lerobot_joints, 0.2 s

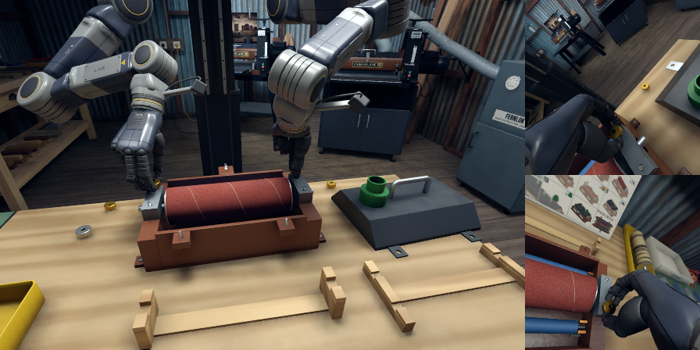R joints 52 47 -99 119 10 -98 79, 423 -155 118, 0 1 -100, 93 -37 0, 18, tips 16 30 124, 24 63 125, 6 62 125, -10 43 56, -22 42 51. L joints 20 84 -108 68 112 -103 -148, 426 146 118, 0 -1 -100, 96 -27 0, 18, tips 16 -30 124, 24 -63 125, 6 -63 125, -10 -43 56, -22 -42 51. Torso joints 677. Base. Camera 936 -27 397, -86 16 -48, 19 98 0
{"right_j1.pos": 52.2, "right_j2.pos": 46.6, "right_j3.pos": -98.9, "right_j4.pos": 118.8, "right_j5.pos": 10.3, "right_j6.pos": -98.2, "right_j7.pos": 79.3, "right_grip.pos": 18, "right_thumb_x.pos": 15.8, "right_thumb_y.pos": 30.2, "right_thumb_z.pos": 124.2, "right_index_x.pos": 23.7, "right_index_y.pos": 63.4, "right_index_z.pos": 125.1, "right_middle_x.pos": 5.8, "right_middle_y.pos": 62.0, "right_middle_z.pos": 125.1, "right_ring_x.pos": -10.4, "right_ring_y.pos": 42.8, "right_ring_z.pos": 56.2, "right_little_x.pos": -22.0, "right_little_y.pos": 41.6, "right_little_z.pos": 51.0, "left_j1.pos": 19.6, "left_j2.pos": 84.3, "left_j3.pos": -108.1, "left_j4.pos": 67.5, "left_j5.pos": 111.5, "left_j6.pos": -102.5, "left_j7.pos": -148.3, "left_grip.pos": 18, "left_thumb_x.pos": 15.5, "left_thumb_y.pos": -30.5, "left_thumb_z.pos": 123.8, "left_index_x.pos": 23.7, "left_index_y.pos": -63.2, "left_index_z.pos": 125.5, "left_middle_x.pos": 5.7, "left_middle_y.pos": -63.2, "left_middle_z.pos": 125.3, "left_ring_x.pos": -10.0, "left_ring_y.pos": -43.2, "left_ring_z.pos": 55.8, "left_little_x.pos": -21.8, "left_little_y.pos": -41.6, "left_little_z.pos": 51.0, "t1.pos": 677.2, "forward.pos": 0.0, "left.pos": 0.0, "turn_left.pos": 0.0}

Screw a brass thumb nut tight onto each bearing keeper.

{"right_j1.pos": 42.3, "right_j2.pos": 42.4, "right_j3.pos": -91.5, "right_j4.pos": 114.7, "right_j5.pos": 6.0, "right_j6.pos": -111.1, "right_j7.pos": 89.8, "right_grip.pos": 3, "right_thumb_x.pos": 18.9, "right_thumb_y.pos": 46.3, "right_thumb_z.pos": 119.2, "right_index_x.pos": 22.9, "right_index_y.pos": 55.1, "right_index_z.pos": 123.0, "right_middle_x.pos": 5.6, "right_middle_y.pos": 52.5, "right_middle_z.pos": 121.2, "right_ring_x.pos": -10.7, "right_ring_y.pos": 42.4, "right_ring_z.pos": 55.8, "right_little_x.pos": -21.4, "right_little_y.pos": 41.0, "right_little_z.pos": 51.6, "left_j1.pos": 16.3, "left_j2.pos": 85.2, "left_j3.pos": -109.2, "left_j4.pos": 70.0, "left_j5.pos": 105.7, "left_j6.pos": -104.7, "left_j7.pos": -157.9, "left_grip.pos": 3, "left_thumb_x.pos": 14.6, "left_thumb_y.pos": -45.5, "left_thumb_z.pos": 118.8, "left_index_x.pos": 22.3, "left_index_y.pos": -54.5, "left_index_z.pos": 122.9, "left_middle_x.pos": 5.6, "left_middle_y.pos": -56.8, "left_middle_z.pos": 123.0, "left_ring_x.pos": -10.1, "left_ring_y.pos": -43.4, "left_ring_z.pos": 55.6, "left_little_x.pos": -21.4, "left_little_y.pos": -41.6, "left_little_z.pos": 51.1, "t1.pos": 677.3, "forward.pos": 0.0, "left.pos": 0.0, "turn_left.pos": 0.0}
